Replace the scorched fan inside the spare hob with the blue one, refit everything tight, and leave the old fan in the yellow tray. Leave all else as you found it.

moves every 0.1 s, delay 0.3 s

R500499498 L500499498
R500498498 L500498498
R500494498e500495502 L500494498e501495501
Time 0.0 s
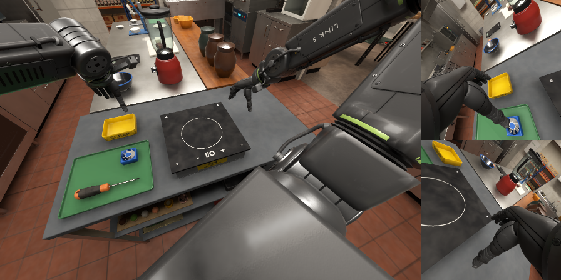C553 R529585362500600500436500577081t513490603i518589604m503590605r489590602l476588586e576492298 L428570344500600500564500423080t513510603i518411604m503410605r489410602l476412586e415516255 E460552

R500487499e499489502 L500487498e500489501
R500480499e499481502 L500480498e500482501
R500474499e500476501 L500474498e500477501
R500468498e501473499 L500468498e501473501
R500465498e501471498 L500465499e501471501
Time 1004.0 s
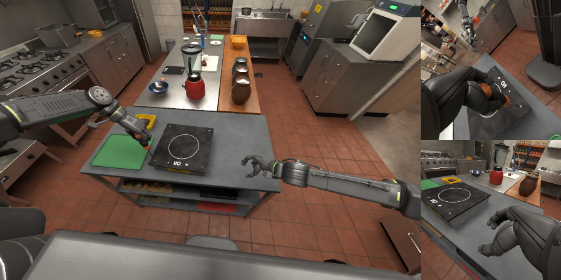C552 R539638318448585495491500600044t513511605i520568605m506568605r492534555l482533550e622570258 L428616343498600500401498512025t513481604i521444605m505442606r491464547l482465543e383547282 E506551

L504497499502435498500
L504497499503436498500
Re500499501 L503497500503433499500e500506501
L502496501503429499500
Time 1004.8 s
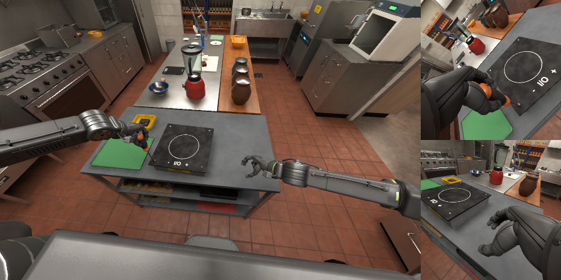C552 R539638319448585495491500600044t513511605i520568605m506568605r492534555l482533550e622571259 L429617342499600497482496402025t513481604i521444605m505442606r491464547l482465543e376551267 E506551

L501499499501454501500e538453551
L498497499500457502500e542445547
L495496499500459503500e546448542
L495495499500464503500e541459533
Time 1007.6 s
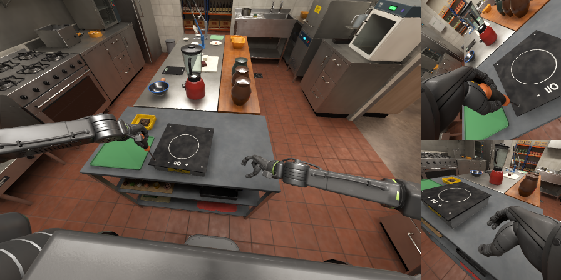C552 R539638319448585495491500600044t513511605i520568605m506568605r492534555l482533550e621570260 L429618342499600498487498401025t513481604i521444605m505442605r491464547l482465543e377547271 E506551

L498500502502562498500
L500500501501562497500
L501500500501562497500
L503500500500563497500
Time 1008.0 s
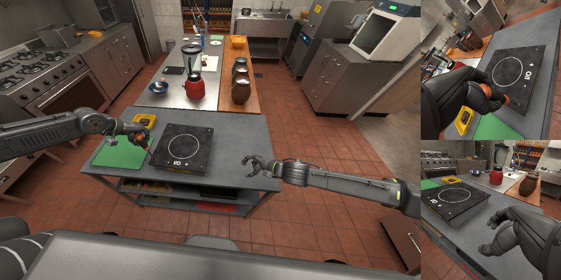C552 R539637319448585495491500600044t513511605i520568605m506568605r492534555l482533550e621570260 L428618342497600499427497432025t513481604i520444605m505443605r491464547l482465543e375549267 E506552

L503500500500563498500
L503500500499562498500
L502500499499557499500e530500543
L502500499499549499500e530493538
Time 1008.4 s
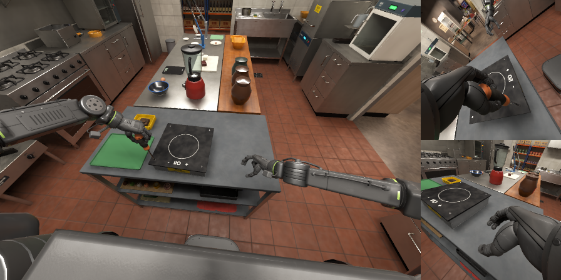C552 R539637319448585495491500600044t513511605i520568605m506568605r492534555l482533550e621570259 L428618343499600501400499493025t513481604i520444605m505443605r491464547l482465543e380549276 E506552

L501500499499534500500
hold
hold
L500500498500503500500
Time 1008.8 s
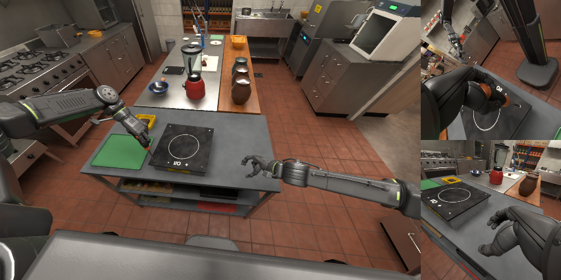C552 R539638318448585495491500600044t513511605i520568605m506568605r492534555l482533550e621570259 L428618343501600501414500551025t513481604i521444605m505442605r491464547l482465543e388550289 E506551

hold
hold
L501496499500498500500
L501492499500495500500
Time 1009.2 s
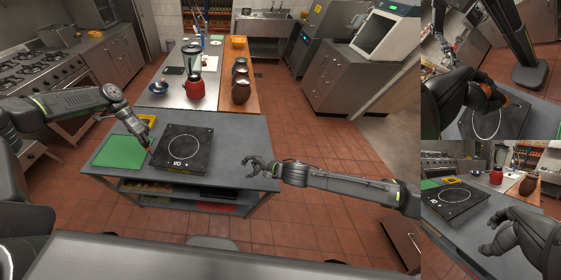C552 R539638318448585495491500600044t513511605i520568605m506568605r492534555l482533550e621570259 L428618343500600501420500560025t513481604i521444605m505442605r491464547l482465543e391548293 E506551

L501492499500485500500
L500494498500474500500t502480495e487496484
L500497498500457500500
L500498498500442500500
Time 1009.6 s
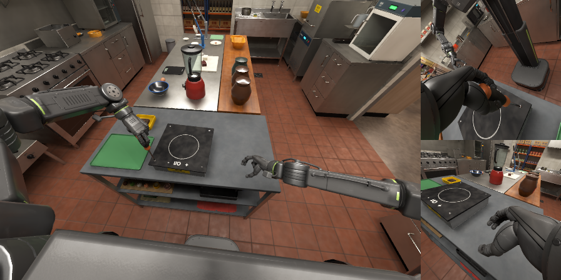C552 R539638318448585495491500600044t513511605i520568605m506568605r492534555l482533550e621570259 L428617342500600501418500558025t513481604i521444605m505442606r491464547l482465543e391548292 E506552

L500498498500432499500
L501498498500428499500
L501498498501429499500
L502498499501432499500
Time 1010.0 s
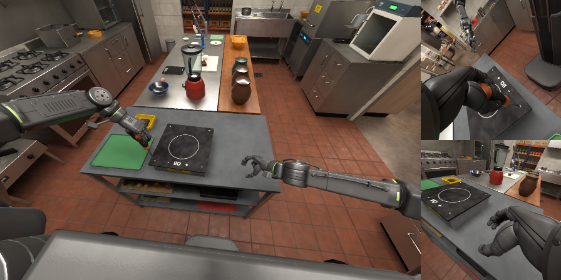C552 R539638318448585495491500600044t513511605i520568605m506568605r492534555l482533550e621570259 L428617342498600501401498514025t513481604i521444605m505442606r491464547l482465543e385547284 E506551

Re499501501 L504497499502434498500e488510470
L504497499502436498500e493509481
Re500501500 L503497499502435499500e497509492
L502496501503431499500
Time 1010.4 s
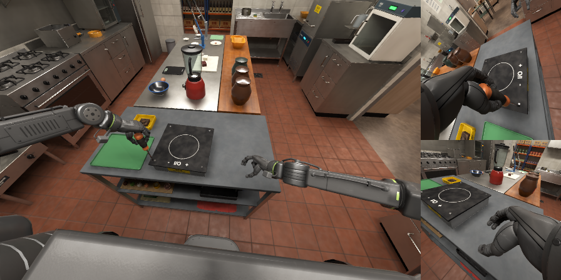C552 R539638318448585495491500600044t513511605i520568605m506568605r492534555l482533550e622570259 L428617342497600499420497440025t513481604i521444605m505442606r491464547l482465543e377549270 E506552

L502496502504428500500
L501496503504425500500
Re500500500 L501497502504429501500e522494549
L502498501502439501500e528480552
